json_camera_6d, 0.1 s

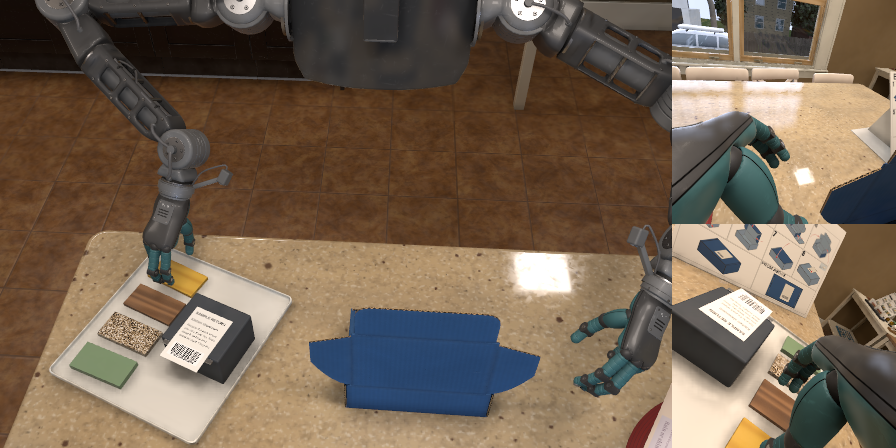R -297 74 1377, 2 69 73, -42 66 -62, 62, tips 15 8 124, 23 85 125, 6 85 125, -10 40 66. L 364 200 1084, -63 48 61, 9 -74 67, 63, tips 15 -8 124, 24 -85 125, 7 -86 125, -10 -40 66. Base. Camera 1150, -2 -68 -74
{"right": {"position": [-0.297, 0.074, 1.377], "rotation": [0.907, 0.295, -0.302, -0.422, 0.664, -0.617], "gripper": 0.062, "thumb": [0.015, 0.008, 0.124], "index": [0.023, 0.085, 0.125], "middle": [0.006, 0.085, 0.125], "ring": [-0.010, 0.040, 0.066]}, "left": {"position": [0.364, 0.200, 1.084], "rotation": [-0.770, -0.480, -0.420, 0.092, -0.735, 0.672], "gripper": 0.063, "thumb": [0.015, -0.008, 0.124], "index": [0.024, -0.085, 0.125], "middle": [0.007, -0.086, 0.125], "ring": [-0.010, -0.040, 0.066]}, "base": [0.000, 0.000, 0.000]}

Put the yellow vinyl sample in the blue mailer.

{"right": {"position": [-0.317, 0.068, 1.420], "rotation": [0.876, 0.340, -0.342, -0.481, 0.646, -0.592], "gripper": 0.062, "thumb": [0.015, 0.009, 0.124], "index": [0.023, 0.085, 0.125], "middle": [0.006, 0.085, 0.125], "ring": [-0.010, 0.040, 0.066]}, "left": {"position": [0.364, 0.200, 1.085], "rotation": [-0.771, -0.480, -0.418, 0.092, -0.733, 0.674], "gripper": 0.063, "thumb": [0.015, -0.008, 0.124], "index": [0.024, -0.086, 0.125], "middle": [0.007, -0.086, 0.125], "ring": [-0.010, -0.040, 0.067]}, "base": [0.000, 0.000, 0.000]}
